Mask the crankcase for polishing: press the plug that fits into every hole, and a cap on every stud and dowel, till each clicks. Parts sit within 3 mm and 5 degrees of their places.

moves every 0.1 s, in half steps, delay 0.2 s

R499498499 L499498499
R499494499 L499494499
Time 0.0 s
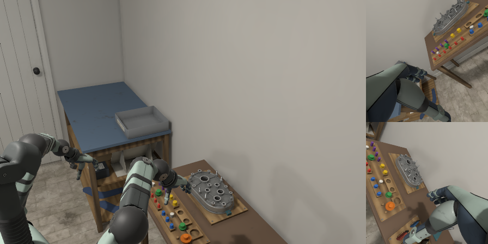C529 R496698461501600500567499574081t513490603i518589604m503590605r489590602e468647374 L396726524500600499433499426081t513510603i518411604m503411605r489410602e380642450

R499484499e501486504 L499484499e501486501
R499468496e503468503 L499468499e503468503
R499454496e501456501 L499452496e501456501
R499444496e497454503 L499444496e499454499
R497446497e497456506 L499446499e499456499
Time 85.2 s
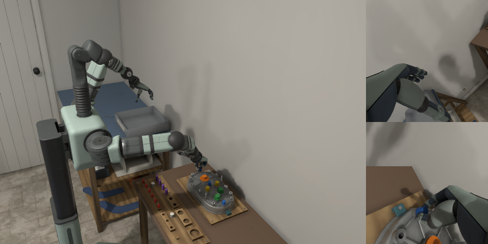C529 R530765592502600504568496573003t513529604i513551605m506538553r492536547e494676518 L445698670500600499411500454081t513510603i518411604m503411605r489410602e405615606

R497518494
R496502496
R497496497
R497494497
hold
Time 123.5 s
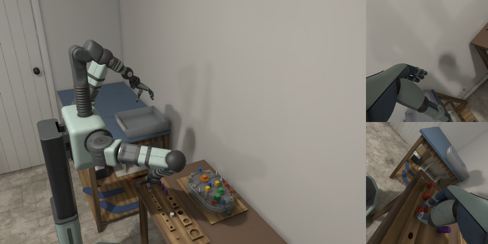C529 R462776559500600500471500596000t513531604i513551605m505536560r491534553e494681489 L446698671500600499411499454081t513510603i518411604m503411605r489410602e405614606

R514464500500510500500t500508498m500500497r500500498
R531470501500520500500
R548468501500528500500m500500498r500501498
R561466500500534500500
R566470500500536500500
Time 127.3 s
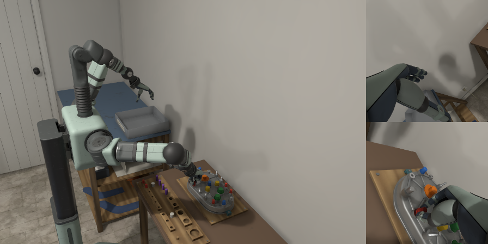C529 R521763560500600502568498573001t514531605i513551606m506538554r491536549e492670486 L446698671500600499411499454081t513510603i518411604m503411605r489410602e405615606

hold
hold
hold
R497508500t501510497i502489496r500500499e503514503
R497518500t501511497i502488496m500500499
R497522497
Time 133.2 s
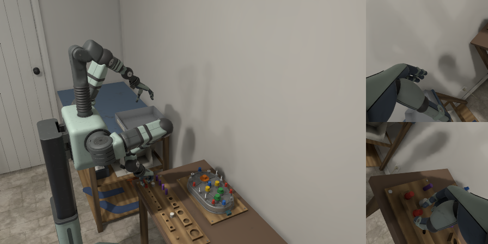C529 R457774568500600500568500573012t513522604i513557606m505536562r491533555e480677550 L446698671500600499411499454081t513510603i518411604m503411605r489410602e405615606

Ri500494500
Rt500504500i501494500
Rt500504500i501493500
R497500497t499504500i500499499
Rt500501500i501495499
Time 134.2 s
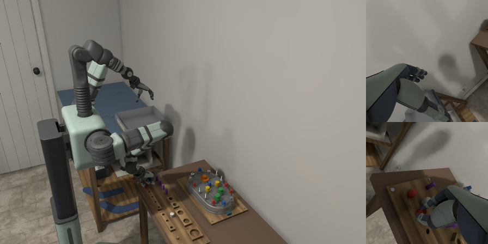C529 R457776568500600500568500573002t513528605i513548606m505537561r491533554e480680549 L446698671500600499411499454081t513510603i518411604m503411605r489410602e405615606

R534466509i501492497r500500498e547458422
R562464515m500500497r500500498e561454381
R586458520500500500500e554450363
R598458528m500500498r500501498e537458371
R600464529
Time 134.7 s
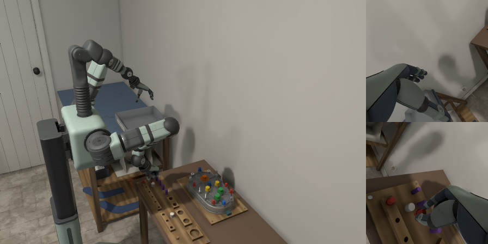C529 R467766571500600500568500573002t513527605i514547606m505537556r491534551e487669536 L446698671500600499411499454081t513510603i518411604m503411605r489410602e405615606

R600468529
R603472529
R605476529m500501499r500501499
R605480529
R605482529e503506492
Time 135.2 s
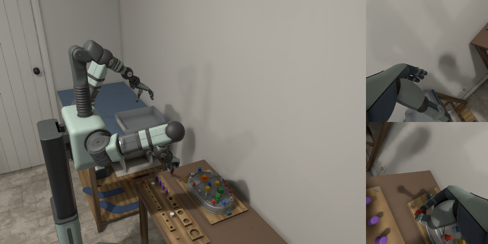C529 R494757578500600500568500573002t513527605i514547606m505537555r491534549e492661512 L446698671500600499411499454081t513510603i518411604m503411605r489410602e405615606

R605484529e504514504
R604488528
R605494529500500500500
R601506528
R594516526
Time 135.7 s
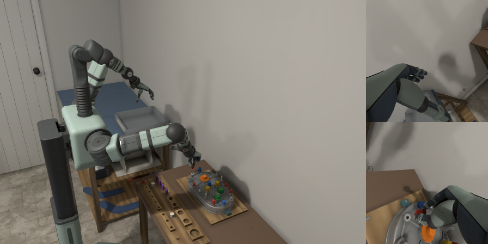C529 R522753586500600500568500573003t513527605i514547606m505538554r491535548e493662512 L446698671500600499411499454081t513510603i518411604m503411605r489410602e405614606

R575522520
R551522512
R524520505
R507514502
R499508499
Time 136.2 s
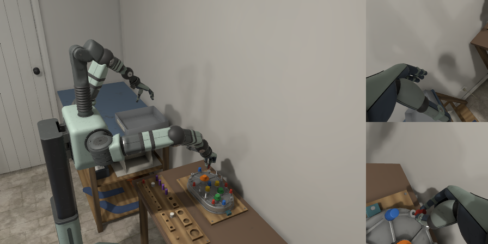C529 R542757591500600499568501574003t513527605i514547606m505538554r491535548e493672522 L446698671500600499411499454081t513510603i518411604m503411605r489410602e405614606

hold
hold
hold
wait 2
R499496499t502508497i501493497
hold
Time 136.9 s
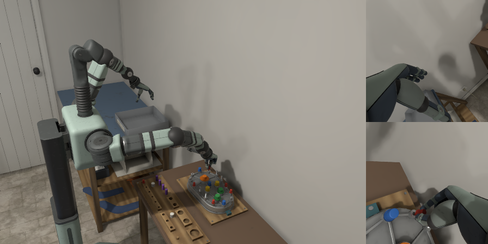C529 R543760592500600500568500573003t513527605i514547606m505538554r491535548e493674523 L446698671500600499411499454081t513510603i518411604m503411605r489410602e405614606

hold
R497498500
hold
hold
R499502499
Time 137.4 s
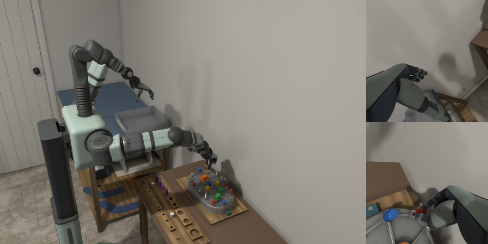C529 R543759592500600500568500573002t514528604i513548606m505538554r491535548e493674523 L446698671500600499411499454081t513510603i518411604m503411605r489410602e405614606

R499506499500500497500
R497512500
R497516500
hold
hold
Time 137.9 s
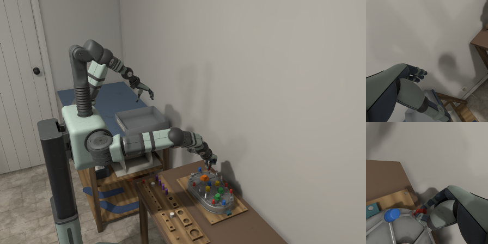C529 R543762592501600500568499573002t514528604i513548606m505538554r491535548e493675524 L446698671500600499411499454081t513510603i518411604m503411605r489410602e405614606

R497498497
Rt499507498
R497500497t500509497i502490497
R499508499t500511497i502489497m500500499r500501499
R499518499i502488496
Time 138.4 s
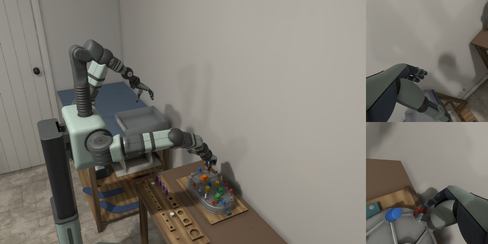C529 R543762592501600500568499573002t514528604i513548606m505538554r491535548e493676524 L446698671500600499411499454081t513510603i518411604m503411605r489410602e405614606

R497524497
R496524496m500500499
R493532493
R495538491
R495540491
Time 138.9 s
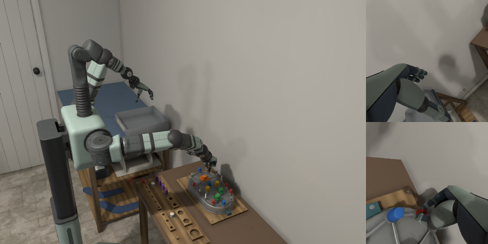C529 R543765593502600501568498573002t513528604i514547606m506538553r491536547e493678525 L445698671500600499411500454081t513510603i518411604m503411605r489410602e405614606

R495536491
R496520493
R496504496
R496498496
R496494496e502500493
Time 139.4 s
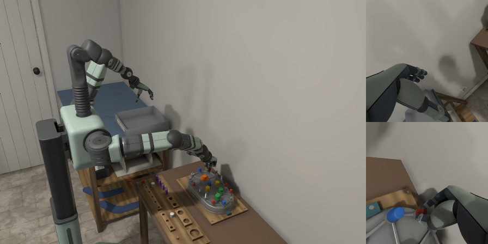C529 R543765593502600501568498573002t513527604i514547606m506538553r491536547e492679525 L446698671500600499411499454081t513510603i518411604m503411605r489410602e406615607

hold
hold
hold
Rt500510497i502487495
Rt500507498i501490497
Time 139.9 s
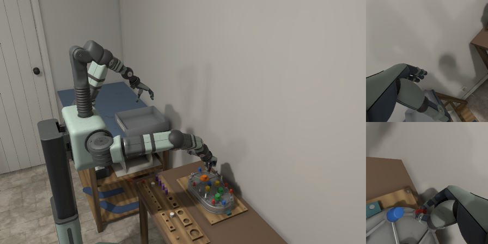C529 R543764592501600500568499573002t513528604i514548606m506538553r491536547e493678524 L446698671500600499411499454081t513510603i518411604m503411605r489410602e405615606

Rt500503499i500497499
R497498497t501500500i500501500
Rt500499500
hold
Rt500499500i500501500
R499496499t500497500i500503500
R499484499t500494500i500508499m500499502r500499502
R496470498t500490500i500511499m500500504r500499504
R483462497t500493500m500498505r500499504
R466462494t500496500i500504500m500499506r500499505
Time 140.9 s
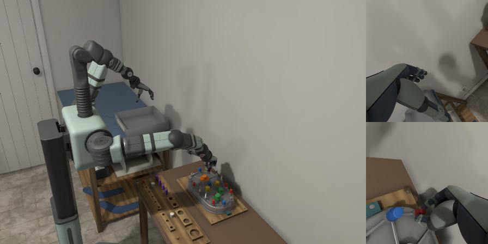C529 R543763592501600500568499573008t513524604i513552606m506537553r491536548e493677524 L446698671500600499411499454081t513510603i518411604m503411605r489410602e405615606

R442460489t499500500m500500505r500499504
R421460487t500501500m500501504r500499503
R406470482r500499502
R397486482i499500500e499474473
R394496482
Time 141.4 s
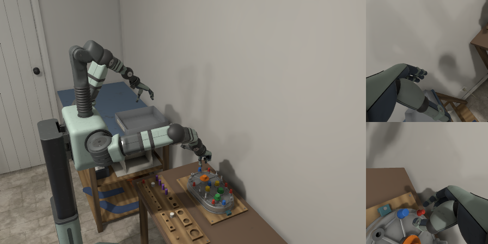C529 R532754591502600500568499573018t513518604i513560605m506537561r491534554e493666518 L446698671500600499411499454081t513510603i518411604m503411605r489410602e405615606

R394502482
R394508482
R394512482
R397514482500500503500
R397516482e496508534
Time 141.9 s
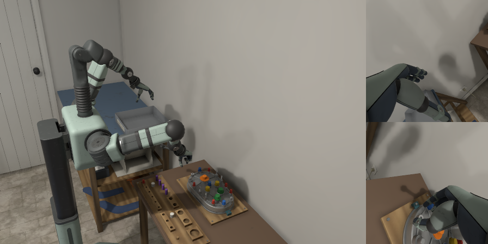C529 R505753586502600500568499573017t513519604i512561605m506537562r491534555e492660514 L446698671500600499411499454081t513510603i518411604m503411605r489410602e405615606

R397520482
R397524482
R397528482
R399530484
R404538484
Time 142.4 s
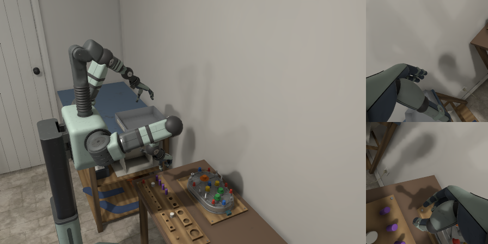C529 R478758582500600500568500573017t513519604i512561605m506537562r491534555e490661525 L446698671500600499411499454081t513510603i518411604m503411605r489410602e405614606

R410544484
R430540487e444554589
R451532489e459550559
R476518492e480526525
hold
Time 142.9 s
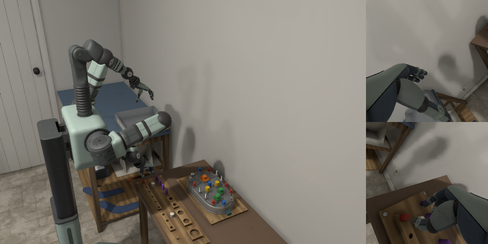C529 R455768579500600500568500574017t513519604i512561605m506537562r491534555e477671553 L446698671500600499411499454081t513510603i518411604m503411605r489410602e405614606

hold
hold
hold
hold
R496514496t500503500i500496500
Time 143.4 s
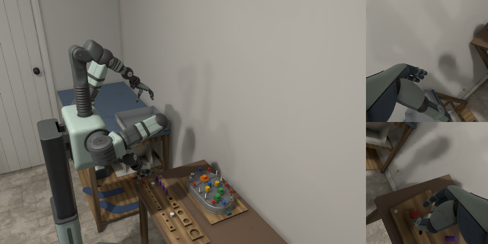C529 R452770578500600500568500573017t513519604i512561605m506537562r491534555e474675556 L446698671500600499411499454081t513510603i518411604m503411605r489410602e405615606

R496526496t500505500i500494500
R497528497
R497520497t500504500i501494500
R497510497t500504500i501494500
R497504497t500504500i501494500
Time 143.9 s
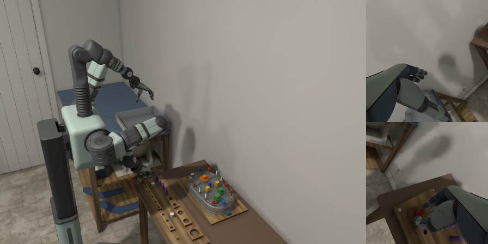C529 R452775578500600500568500573011t513522604i512556606m506537562r491533555e474678557 L446698671500600499411499454081t513510603i518411604m503411605r489410602e405615606

Rt500504500i501494500
Rt499504500i500494500
Rt500504500i500499500
Rt500502499i500496498
Rt501507498i501492497m500500499r500501498
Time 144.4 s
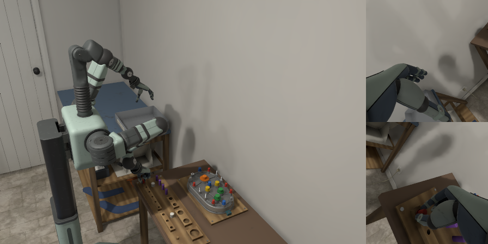C529 R452776578500600500568500573004t513527605i514549606m506537562r491533555e474680557 L446698671500600499411499454081t513510603i518411604m503411605r489410602e405615606

R499496496i502491497m500500497r500500497
R499478496t501508498
R501460499m500500497r500500498
R517458500m500500497r500500498
R537464501r500500498
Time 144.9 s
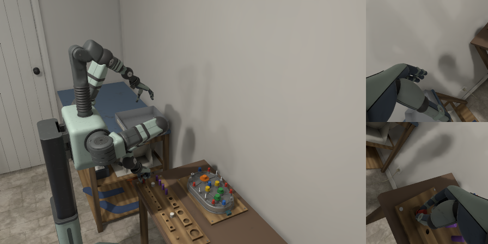C529 R452775578500600500568500573002t513528605i514548606m506537560r491534553e474678557 L446698671500600499411499454081t513510603i518411604m503411605r489410602e405615606

R565464504
R589460506m500500497r500501498e573456374
R603462509
R606468509
R607472511
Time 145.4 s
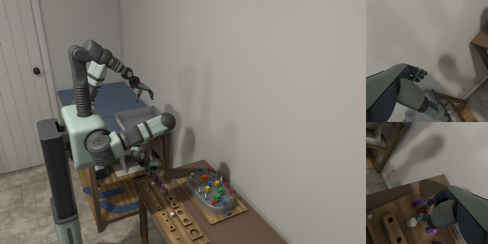C529 R465764579500600500568500573002t513528605i514548606m506537556r491534550e485666539 L446698671500600499411499454081t513510603i518411604m503411605r489410602e405615606

R607476511r500501499
R610480511
R610484511e509506455
R610494511
R603502509
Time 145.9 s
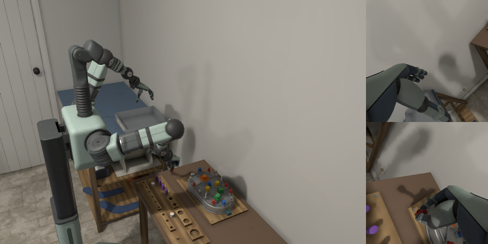C529 R494757582500600500568500573002t513528605i514548606m506537554r491536549e492661515 L446698671500600499411499454081t513510603i518411604m503411605r489410602e405615606

R583506506
R558508505
R530512502
R508514500t502508498i500493498
hold
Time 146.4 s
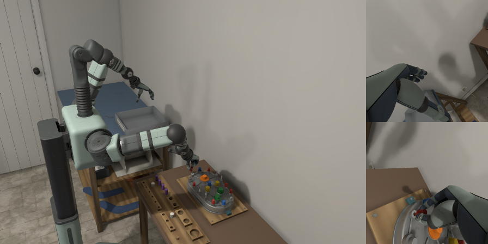C529 R518758584500600500568500573002t513528605i514548606m506537554r491536548e493664512 L446698671500600499411499454081t513510603i518411604m503411605r489410602e405614606

hold
hold
R496502501501500499500
R494506503502500496500
R494508500
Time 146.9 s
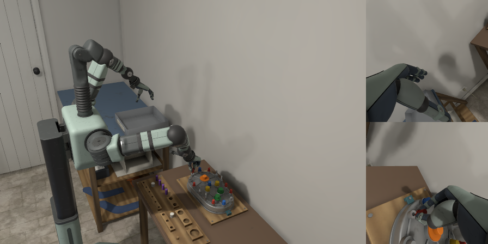C529 R520760585500600500568500573002t513528605i513548606m506537554r491536548e493666513 L446698671500600499411499454081t513510603i518411604m503411605r489410602e405614606

R496506498
R499508499
R499510499
R499508499
hold
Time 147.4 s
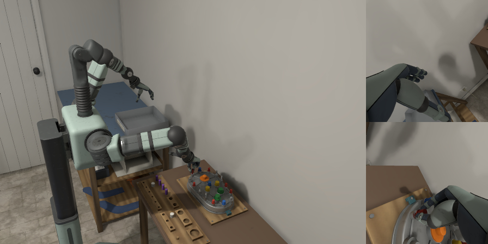C529 R519762585502600501568498573001t513529605i513548606m506537554r491536548e494667513 L446698671500600499411499454081t513510603i518411604m503411605r489410602e405614606

hold
hold
R497498497
R497490497
R497490497
